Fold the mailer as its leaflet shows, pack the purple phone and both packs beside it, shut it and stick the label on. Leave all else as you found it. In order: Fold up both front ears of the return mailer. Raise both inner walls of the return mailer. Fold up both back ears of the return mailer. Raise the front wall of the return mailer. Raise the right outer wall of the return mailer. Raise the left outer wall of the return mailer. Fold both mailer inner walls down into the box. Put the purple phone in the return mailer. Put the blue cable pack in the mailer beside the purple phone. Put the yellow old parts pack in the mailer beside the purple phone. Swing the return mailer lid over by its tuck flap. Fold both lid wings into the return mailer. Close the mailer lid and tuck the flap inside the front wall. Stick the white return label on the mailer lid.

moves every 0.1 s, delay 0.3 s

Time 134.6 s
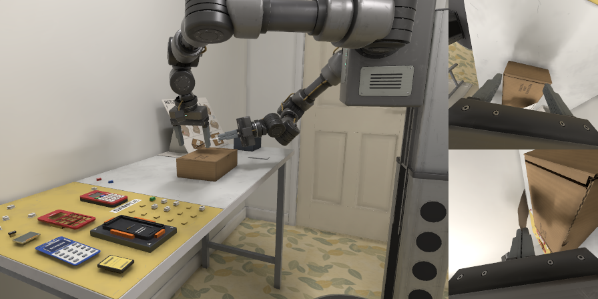C511 R497546526403520488521597492000e581525596 L479546485512594532407500536085e495463409

R503513499499500497500
R503513499499500496500
R504512499498500495500
R503511499498500495500
R503510499498500495513e498497502
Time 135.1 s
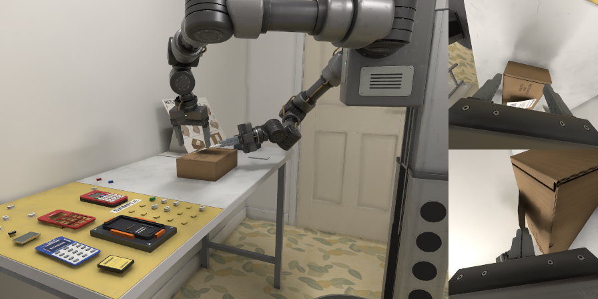C511 R499553525403522487524597491000e582528594 L479546485512594532407500536085e495463409

R502505499
R501499500
R500496500500500499500
R500496500
hold
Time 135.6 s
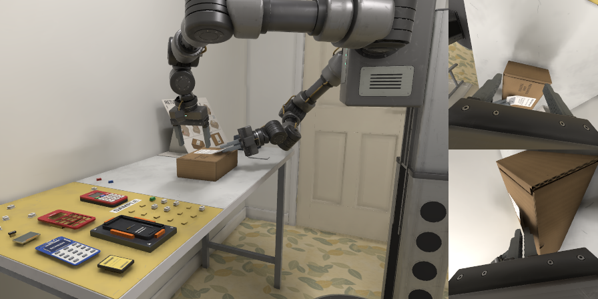C511 R500557525405528487530595488012e582527595 L479546485512594532407500536085e495463409

hold
hold
R506498498
R513495495
R520493493
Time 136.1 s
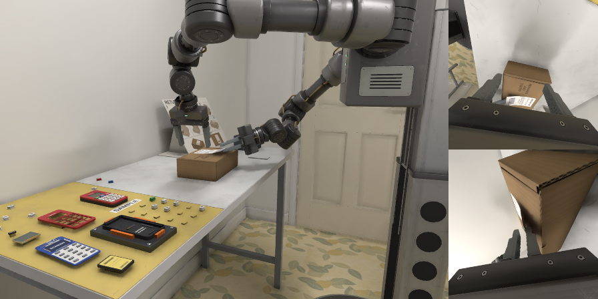C511 R500556525405529487531594488013e582527595 L479546485512594532407500536085e495463409

R523490496500499500508
R522486508499498499500e511496514
R520482523498497498524e512478533 L501500502500500500492
R518478538497496497500e516457552 L503501513498500501500
R517476547496495497526e522441561 L506503528496500502478
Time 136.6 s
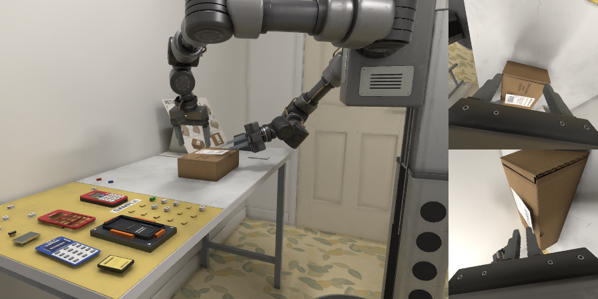C511 R507553523405529486531594488013e585530594 L479546485512594532407500536085e495463409

R514480551496495497500 L510506545493500503500
R511485551497497496528 L513507557491500503485
R508488549497498496500 L515508563490501504500
R507488547498498496527 L515509562490501504488
R508488547498497496500e536450527 L514513555491500504500
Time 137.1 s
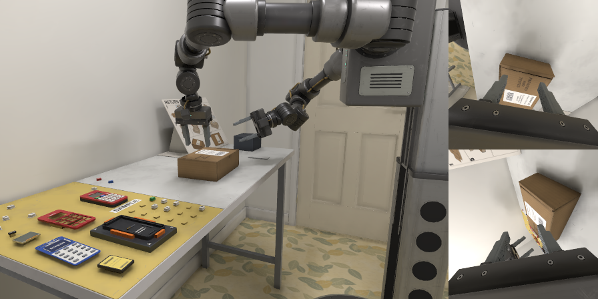C511 R515543543408533478536592486065e594510617 L482547497510596526407500535056e495462420

R508489545498498496517e536454522 L513517546492500504494
R507490538498498497500 L510520534493500503500
R504492528499499498500 L507521523495500502500
R502497515 L504520512497500502500
R500498505500500499500 L501516505
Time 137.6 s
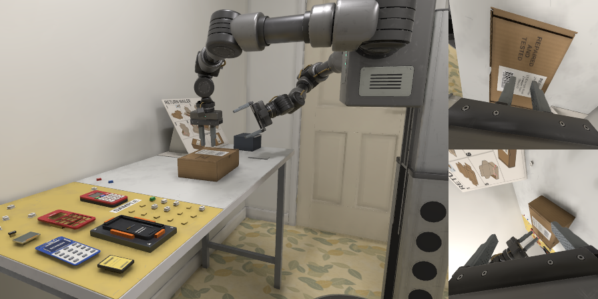C511 R519537566411537474542589483110e611486632 L488554524504599511407500536031e504465459

L500509501
L499502500500500500509
L500497500
L499492500500500500531
L499491500
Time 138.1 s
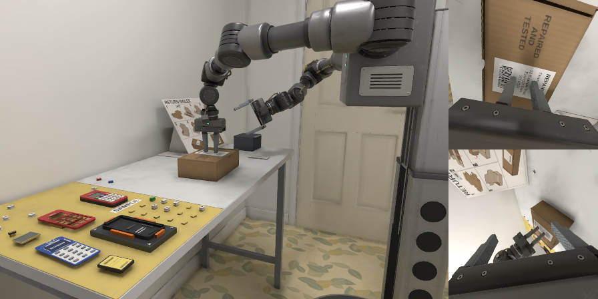C511 R520536571412539473544588483110e618480634 L490560529503600507407500536031e511470471

L500492499500500500532
L501497499
L500501500500500500512
L500505500
L500507500
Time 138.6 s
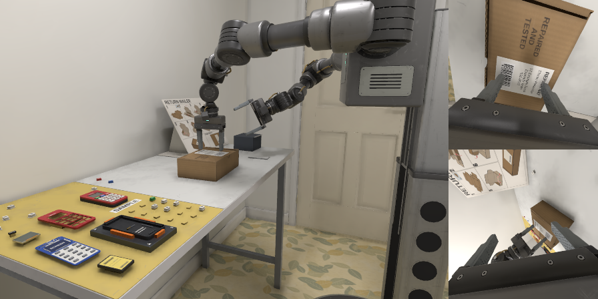C511 R520536571412539473544588483110e617480634 L490558529502600506407500537083e511468471

L500507500
L500506500
L500504499
R500500500
L500502499
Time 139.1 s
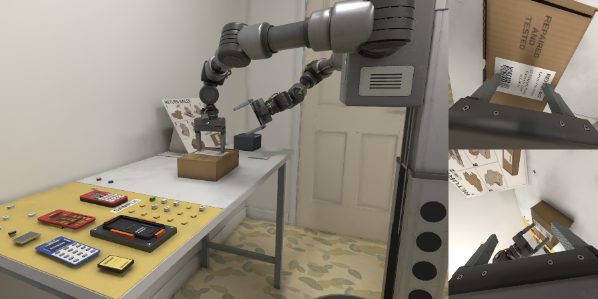C511 R520536571412539473544588483110e617480634 L490560529503600506407500537088e512470472

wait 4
R499500500
hold
hold
R499500500
hold
hold
L500490498
L499479494500500499504e494481491
L496468481503500499500
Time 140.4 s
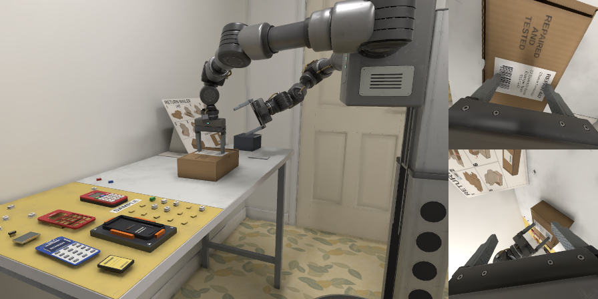C511 R520536571412539473544588483110e617480634 L490560529502600507407499537088e511470471

L494467465506500500508
L490471450508500500500
L488480444509500500504
L487485441510500500500
L488486441510501500504
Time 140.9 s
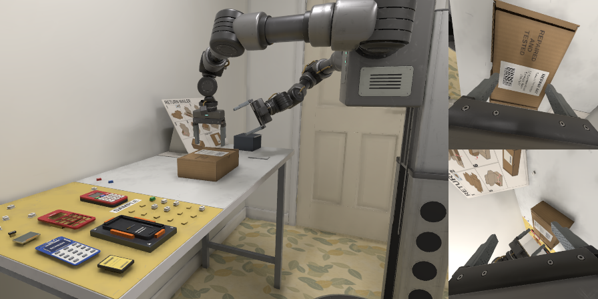C511 R520536572412539473544588483110e617480634 L489550523502599510407498536096e505462460

L489485442510501500500e494495417
L489485442509501500504e501495422
L489485442509501500500e507496425
L489487444509501500500
L491489454508501500500
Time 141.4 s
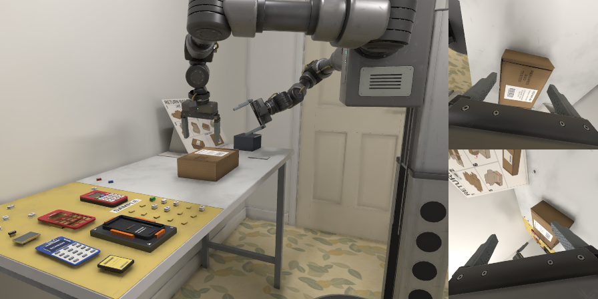C511 R520536571412539473544588483110e617480634 L483542495501597526407492536104e495459420

L493492466506501500500
L497496483
L499498494
hold
hold
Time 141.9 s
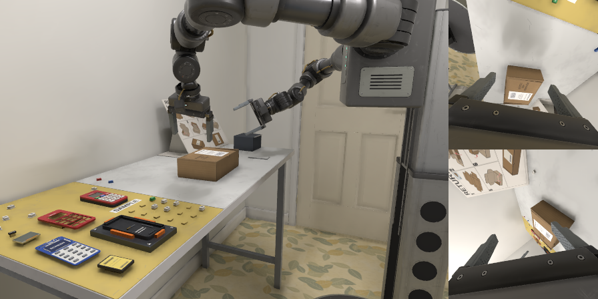C511 R520535571412539473544588483110e617480634 L478536471501592539408486536108e500459388

hold
hold
hold
hold
hold
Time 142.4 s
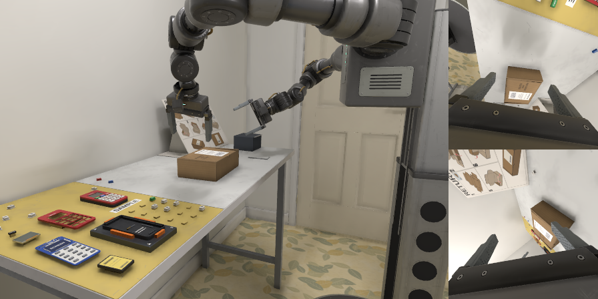C511 R520536571412539473544588483110e617480634 L478535470502592540408486536108e501459386

hold
hold
hold
hold
hold
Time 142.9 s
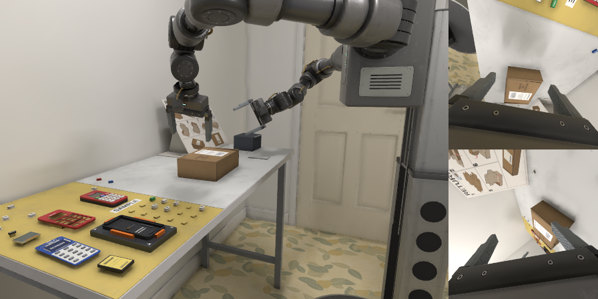C511 R520536571412539473544588483110e617480634 L478535469502592540408486536108e501459387

hold
hold
hold
hold
hold
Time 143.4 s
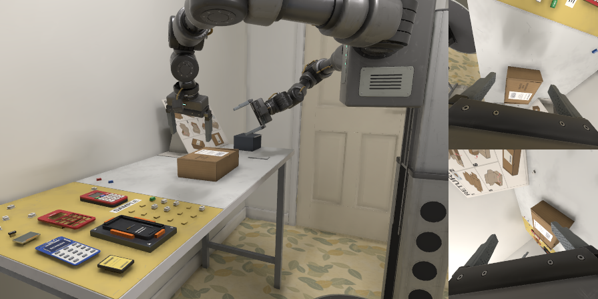C511 R520536571412539473544588483110e617480634 L478535469502592540408486536108e501459387

done
